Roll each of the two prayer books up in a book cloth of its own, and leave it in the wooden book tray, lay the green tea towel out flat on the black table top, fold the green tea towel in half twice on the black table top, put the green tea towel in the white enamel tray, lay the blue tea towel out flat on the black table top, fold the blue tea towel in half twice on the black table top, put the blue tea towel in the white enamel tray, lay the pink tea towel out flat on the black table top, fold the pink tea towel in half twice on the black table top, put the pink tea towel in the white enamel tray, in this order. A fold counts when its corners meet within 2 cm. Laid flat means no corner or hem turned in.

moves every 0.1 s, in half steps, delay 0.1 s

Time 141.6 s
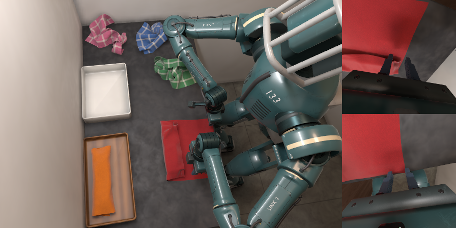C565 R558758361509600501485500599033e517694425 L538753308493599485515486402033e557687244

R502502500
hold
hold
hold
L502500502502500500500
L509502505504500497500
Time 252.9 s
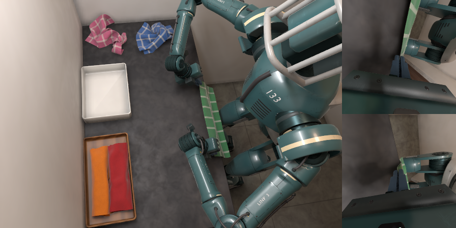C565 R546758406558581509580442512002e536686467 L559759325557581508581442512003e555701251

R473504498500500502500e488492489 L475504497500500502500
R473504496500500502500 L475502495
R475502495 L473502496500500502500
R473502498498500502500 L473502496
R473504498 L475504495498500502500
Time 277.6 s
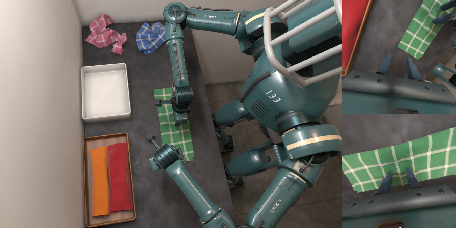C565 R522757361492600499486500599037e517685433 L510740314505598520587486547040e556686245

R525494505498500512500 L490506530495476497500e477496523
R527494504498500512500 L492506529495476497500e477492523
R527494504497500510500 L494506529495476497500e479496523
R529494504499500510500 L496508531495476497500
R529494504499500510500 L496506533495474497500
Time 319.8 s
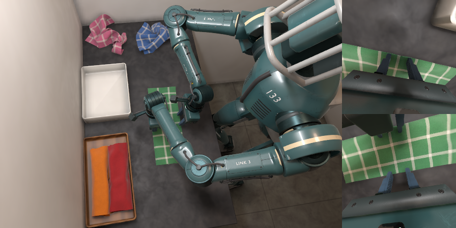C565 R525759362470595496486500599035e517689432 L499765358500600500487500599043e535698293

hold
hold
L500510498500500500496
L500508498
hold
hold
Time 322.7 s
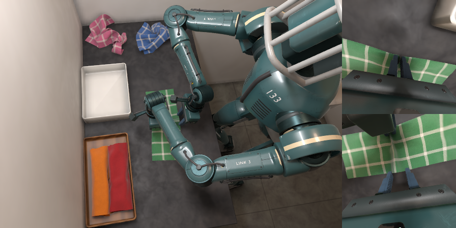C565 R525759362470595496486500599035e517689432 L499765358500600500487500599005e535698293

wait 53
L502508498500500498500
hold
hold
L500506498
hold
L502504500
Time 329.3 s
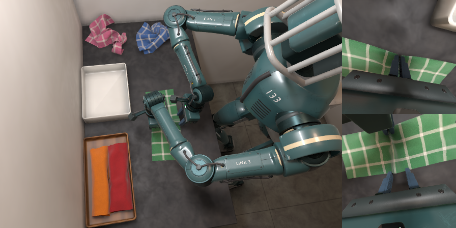C565 R525759362470595496486500599035e517689432 L499762358502600500487500599005e534697293

L500482500501500496500
L500482500499500496500
L500480500499500496500
L500478500501500496500
L498480500501500496500
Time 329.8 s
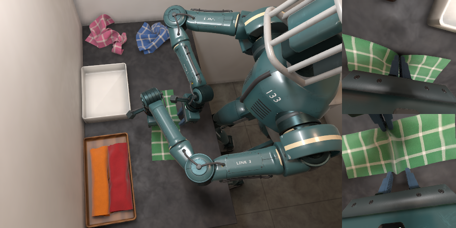C565 R525759362470595496486500599035e517688432 L499757358506600501487500599005e534695293

L500484500501500496500
L500486500499500496500
L500488500499500496500
L500490500
L500494500
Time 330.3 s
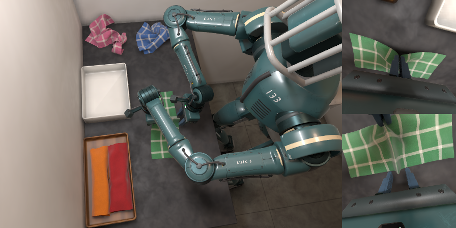C565 R525759362470595496486500599035e517689432 L499754358509600501487500599005e533693293

hold
hold
hold
R496500499499500506500
R494500499497500510497
R492498499498500512500
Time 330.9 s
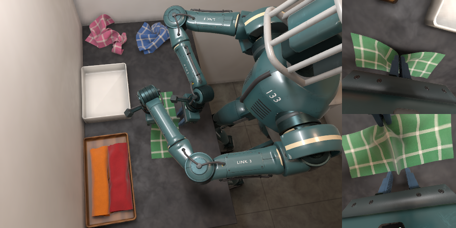C565 R524759361466594495486501599033e517689432 L499754358509600501487500599005e533693293

R488498500498500516496
R488498500498500516500
R490498499498500514497
R492498499498500512500
R494498499497500508500
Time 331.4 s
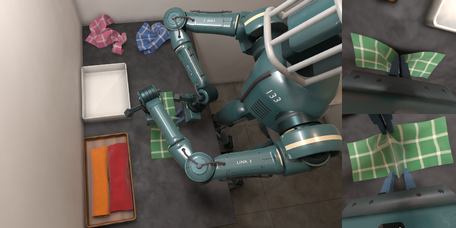C565 R521758361453588493486501599026e517690431 L499754358509600501487500599005e533693293

R496500499499500504500
R498500500
hold
R500500500500500500496
R500500500
hold
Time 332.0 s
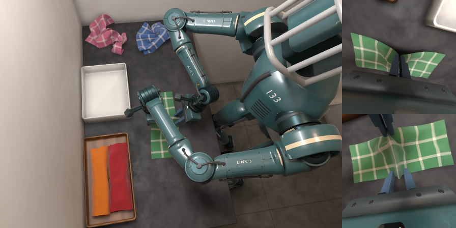C565 R521758361452587492486501599022e517690431 L499754358509600501487500599005e533693293

hold
R500500500500500500495
hold
R500500500500500500495
hold
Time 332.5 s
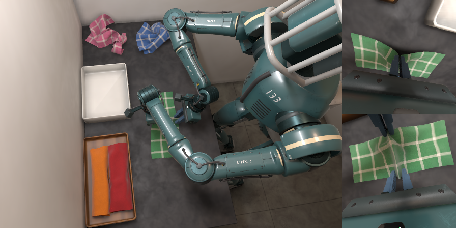C565 R521758361452587492486501599013e517690431 L499754358509600501487500599005e533693293

R500500500500500500497
hold
hold
hold
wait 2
R500500500500500500495
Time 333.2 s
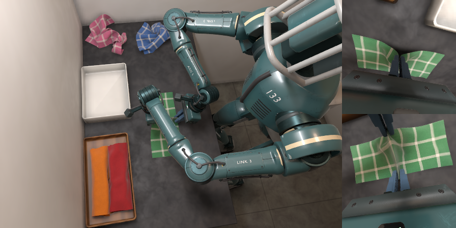C565 R521758361452587492486501599008e517690431 L499754358509600501487500599005e533693293

hold
hold
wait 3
R500494500502498498500 L500496498500498500500
R502486498503496494500 L500494498500494500500
R502480498503498490500 L498490498
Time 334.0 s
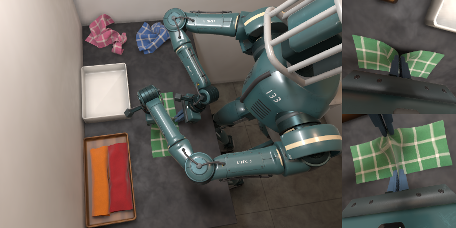C565 R521757361454589493485500599004e517689431 L499753358509600501485500599005e533693293

R502478500502500488500 L498488498
R502474500502500488500 L500488498
R502472498502500486500e499476504 L502486498502500498500
R504472497502502486500e498474500 L500484498
R501472496502500488500 L500484498500502498500
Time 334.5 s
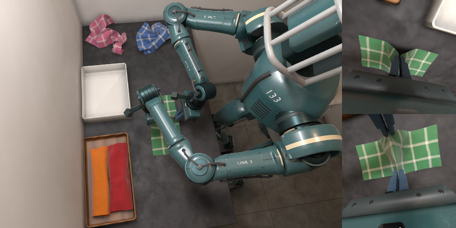C565 R521750361464593494485500599004e516683432 L498750357510599502484500599005e533691292

R501474496501500490500 L500482498
R501474496501500492500 L499480496
R503476495501500494500 L501478494
R503478494 L503478492
R503476492500500498500 L503476492500500498500
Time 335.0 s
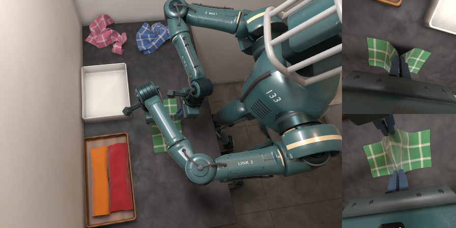C565 R522743359472596496485500599004e516679432 L499744356510599501485500599005e533688291

R502474488499500496500 L502474488
R504472485 L502474486
R504472483499500496500 L504474483498500498500
R503472481 L503472481
R505472479498500498500 L503470479498500498500
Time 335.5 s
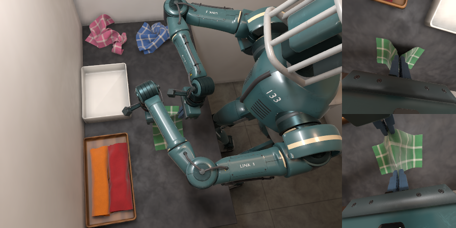C565 R523736356475597495485501599004e515676429 L499737352512599501485501599005e533685287

R505470477498500498500 L505472477498500498500
R505472477497500496500 L505472477
R507474475e497482478 L505474475498500498500
R506476473498500498500e497480478 L507476475497500496500
R506476471498500498500 L506478473
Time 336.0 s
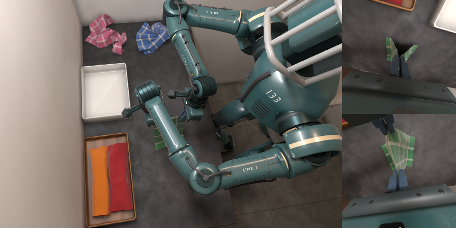C565 R525728349477597493485503599004e514672423 L501729345514599499485503599005e533681282

R506478473498500498500 L506478473498500498500
R506482473496500499500 L504480471496500499500e505476479
R504484473496500499500 L504484473e505468477
R504488473 L506488473498500500500
R506492473498500498500 L506492473496500499500
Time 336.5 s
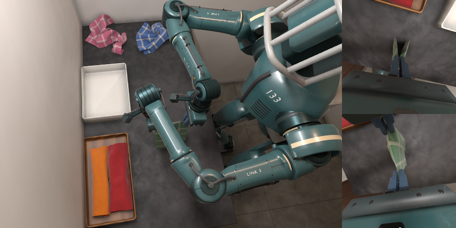C565 R526723342478597491485506599004e514670417 L502725338515599497485505599005e535676276

R506494471496500499500 L506494471496500499500
R506496471494500501500 L506496471496500499500e507482481
R508496467494500501500 L508496469496500499500e509472479
R507496465494500499500 L507496465494500501500e509480479
R509498460494500499500 L507498461494500501500e512492472
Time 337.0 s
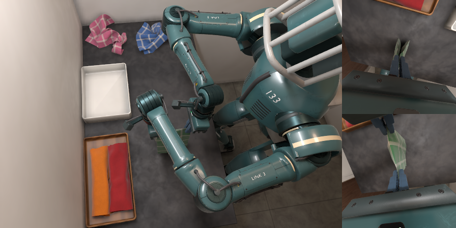C565 R528722334479597487485510598004e514670410 L504723330516599493485510598005e537672270

R508500458494500499500 L508498458494500499500e513492474
R508498458494500499500 L510498458494500499500
R510498458494500499500 L510498458494500499500e515484474
R510496456492500499500 L508496456492500499500e515474476
R508498456492500499500 L508496456492500499500e515482476
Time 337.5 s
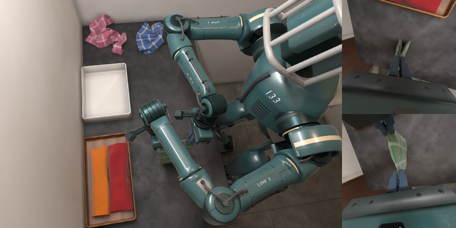C565 R531721321480596481485516598004e515671401 L507723317516598486485516598005e541668263

R508500456492500499500 L508498456494500497500e515494476
R510500456492500499500 L508500458494500497500e515492478
R508498458492500501500 L509498460492500499500
R507496463494500501500 L509498462492500499500e515488480
R507498465494500499500 L507498463494500499500e516480482
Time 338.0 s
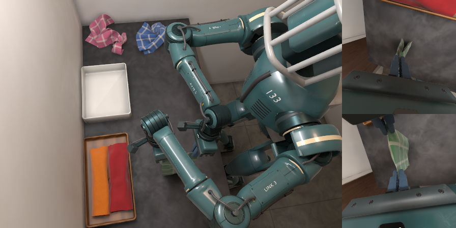C565 R533721310481595475486522596004e517672393 L510722306517596480486523596004e545665257

R508498467494500499500 L506498467496500499500e516478484
R506498471494500499500 L506498473496500501500e512490486
R507498475494500499500 L505500475494500501500
R503500479 L503500479
R502500486 L504500485498500498500
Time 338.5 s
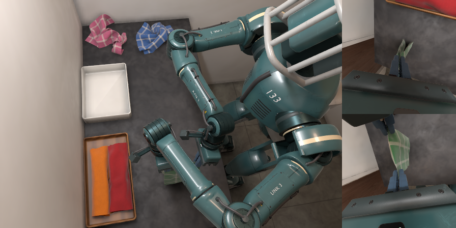C565 R535720303482594471486527595004e519673388 L511722299518595476485527595004e549663254

R503500492498500500500 L503498492
hold
hold
hold
hold
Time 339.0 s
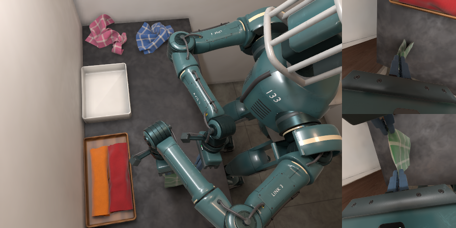C565 R535720301481594470486528595004e519673387 L511722298518595475486527595004e549663253

hold
hold
hold
hold
hold
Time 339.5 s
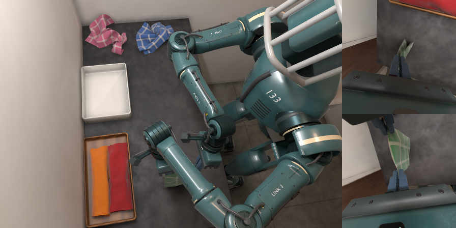C565 R535720301481594470486528595004e519673387 L511722298518595475486527595004e549663253

hold
hold
hold
hold
hold
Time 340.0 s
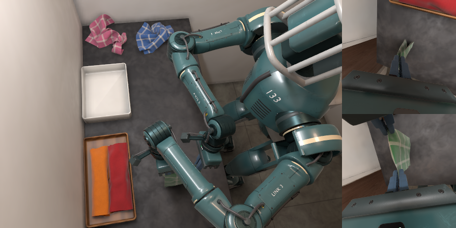C565 R535720301481594470486528595004e519673387 L511722298518595475486527595004e549663253

hold
R499504504 L498506502498500500500
R499510508500498500500 L499510506496500501500
R499514510498498498500 L499514510496500501500
R502516512496500499500 L500516512
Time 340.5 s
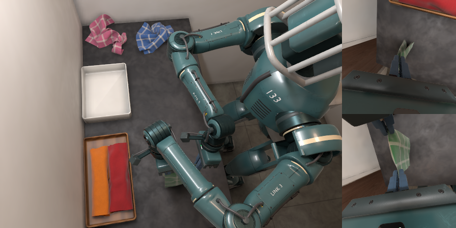C565 R535722302482593470485528595004e518674389 L511723299518595474485529595004e548663255

R502514514 L500514514498500500500
R500512516498500500500 L500512516496500501500
R498510516496498499500 L498508518
R499506520 L499506520498500498500
R499504522 L499504522498500498500
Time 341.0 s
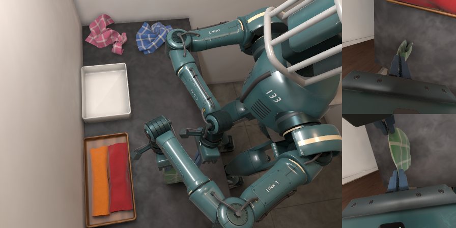C565 R535725307483593466485531594004e516677395 L511726303518594471486531594004e545664259

R500504526498500500500 L500504526
R498504529 L498504529498500500500
R496502531 L496504531
R496502533498502498500e495498535 L496502533498500500500
R499502534 L497502535e485486534
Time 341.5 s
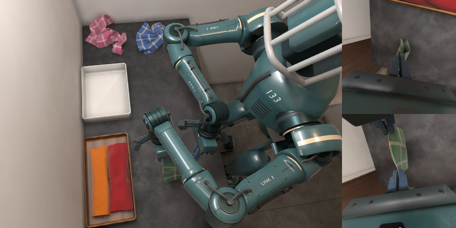C565 R534726314483592465485533593004e515678403 L510728310519593469486533593004e540665265

R499502536498500500500 L497502537498500500500e485476540
R497504537 L497502537e487486536
R497504535498500498500 L497502535498500500500e487498534
R496504533 L497504535
R496504533 L498506533
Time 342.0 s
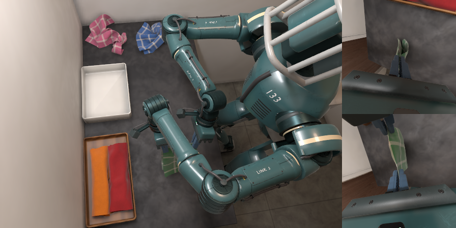C565 R534727324483591463486535593004e514678414 L510728320518593467486535592004e537662275

R498504531498500500500 L498504531498500500500
R500506528 L498506531
R498506529498500500500 L498508529498500498500
R498508529498500498500 L498508527498500498500
R500510528498500498500 L498510527
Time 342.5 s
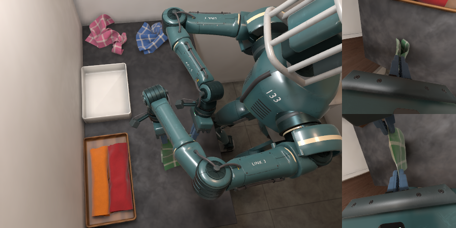C565 R533728332483591462486536592004e515680423 L509730328519592466486537592004e534664283

R500512526498500500500 L500512528498500500500
R499512524498500500500 L500512526496500501500
R499512524498500498500 L499512524
R499512524498500498500 L499512524
R499514522498500500500 L499514522
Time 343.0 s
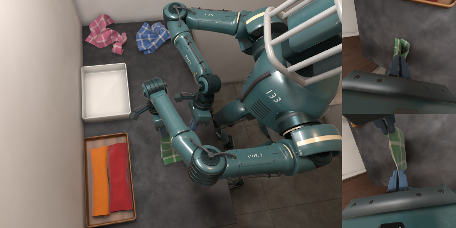C565 R533732339484590460486538591004e516683432 L509733335519591464486539591004e532666291

R499516520498500500500 L499516520498500500500
R499518520 L498518518
R501518520e507504523 L498518518
R500518518498500500500e509504521 L498520518
R498520516 L500520518
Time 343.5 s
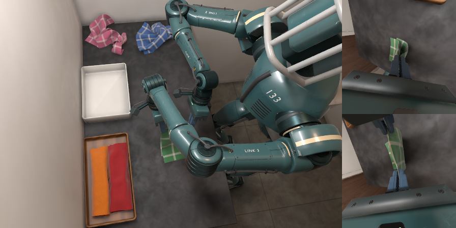C565 R532737345483589458486540591004e518685439 L508738341519591463486540591004e531670297

R500522518 L500522518498500498500
R500520518 L498522516
R500522516 L498522516
R500522516 L498522516
R500522516498500498500 L500522516
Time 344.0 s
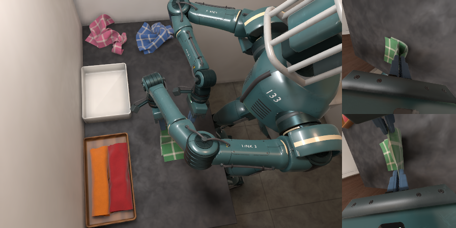C565 R532743350483589458486540591004e521689444 L508744346520590462486541590004e531674303

R500522516 L500522514
R500522514 L500522514
R500522514 L498522514498500500500
R500524514 L500524514
R500524514498500500500 L500526514
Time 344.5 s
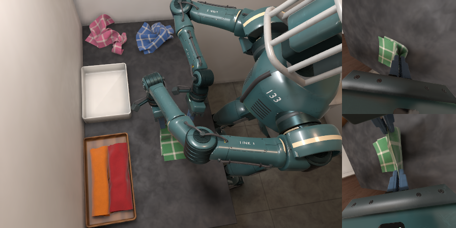C565 R532748353484589457486541590004e524692450 L508750350520590461486542590004e531678308

R500524514 L498524514
R500522514 L500522514
R500520514 L500520512498500500500
R500518512498500500500 L498518514
R498518514 L498518514
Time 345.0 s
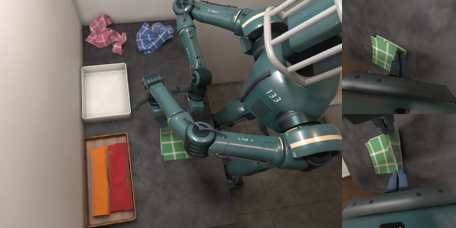C565 R532754357484589457486542590004e528695454 L508756353520590460486542589004e532682314

R498518516 L498516514
R498516516498500498500 L498516514498500500500
R498514516e510494517 L500516516
R500514516 L500514516
R498512514 L498512514
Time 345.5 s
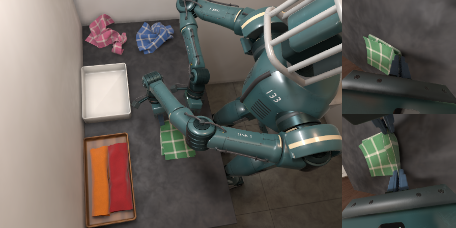C565 R531759362484588455487543589004e531695459 L507760358520589460486543589004e534686320

R499510510 L497510510498500500500
R499508508498500500500 L499508508
L499504504
hold
hold
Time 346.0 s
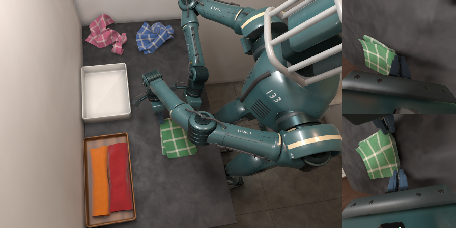C565 R531761364484587454487544589004e533695461 L507762360520589459486544589004e535688323

hold
R500498500 L500496500
R500492498502500498500 L500490500500502498500
R500488498 L500486500
R500484498 L500484500500500500500
R500482498 L500480498
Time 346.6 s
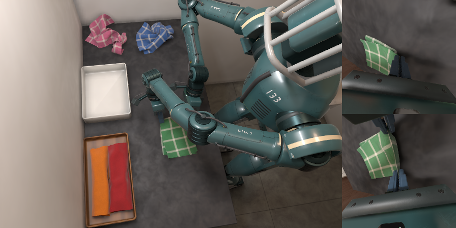C565 R531759363485588455487543589004e532694461 L507760360520589459487544589004e535686323

R500480498498500500500 L500480498
R500480498 L500480498
R500480498 L500480498498500498500
R498480498 L499482496
R498482498498500500500 L500484498
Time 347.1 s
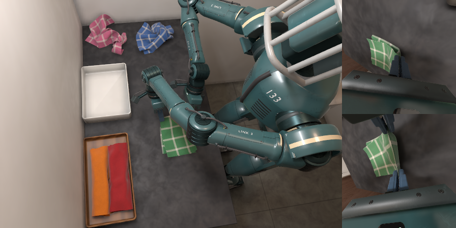C565 R531753363485588454487544589004e532692461 L507755359521588458487545588004e534683322

R500488498 L498486498
R500492498 L498490500
R500494498 L500494500
hold
hold
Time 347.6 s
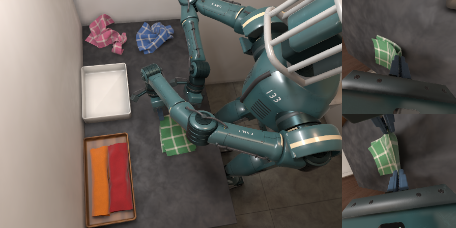C565 R531751362485587453487545588004e532691461 L507752359521588458487545588004e534682321

hold
R501504504 L500506502500500502500
R501510508502500500500 L501512506502498502500
R501514510504500501500 L499516508504500501500
R499518510506500501500 L499516510506500501500
R500520512506500501500 L500518512506500501500
